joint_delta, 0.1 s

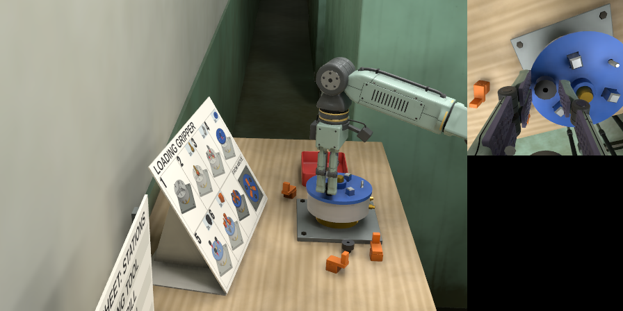R joints -91 112 76 91 -113 -102 -5, 606 331 990, 0 1 -100, -2 -100 -1, 34. Torso joints 585. Base. Camera 289 1679 1656, 34 -85 -40, -93 -38 0

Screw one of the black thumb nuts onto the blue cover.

R500498501500500500216500 T501 B500500500
